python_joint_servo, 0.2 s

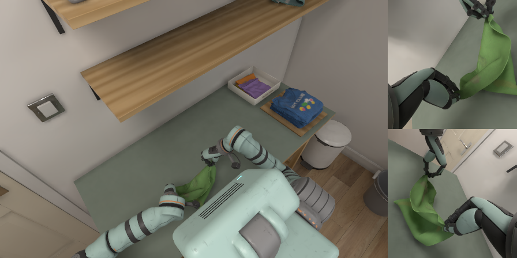R joints 26 32 0 136 99 -129 49, 404 -190 928, 1 1 -100, 74 67 2, 0, tips 11 30 105, 16 39 104, 4 40 105. L joints 69 34 -67 128 72 -118 119, 397 -2 887, 1 0 -100, -95 31 -1, 0, tips 14 -34 102, 18 -46 104, 3 -47 104. Torso joints 215. Base. Camera 63 92 1720, 52 -34 -78, -62 -78 -7
right.servo_j([0.455, 0.559, 0.008, 2.382, 1.736, -2.257, 0.852])
right.gripper.move(0.000)
right.move_thumb(0.011, 0.030, 0.105)
right.move_index(0.016, 0.039, 0.104)
right.move_middle(0.004, 0.040, 0.105)
left.servo_j([1.198, 0.586, -1.162, 2.239, 1.257, -2.065, 2.084])
left.gripper.move(0.000)
left.move_thumb(0.014, -0.034, 0.102)
left.move_index(0.018, -0.046, 0.104)
left.move_middle(0.003, -0.047, 0.104)
torso.move(0.215)
base.move(0.000, 0.000, 0.000)

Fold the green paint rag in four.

right.servo_j([0.500, 0.615, 0.022, 2.347, 1.826, -2.256, 0.843])
right.move_thumb(0.014, 0.047, 0.099)
right.move_index(0.017, 0.031, 0.100)
right.move_middle(0.004, 0.037, 0.103)
left.servo_j([1.239, 0.600, -1.138, 2.268, 1.335, -2.096, 2.106])
left.move_thumb(0.014, -0.039, 0.100)
left.move_index(0.017, -0.041, 0.102)
left.move_middle(0.003, -0.045, 0.103)
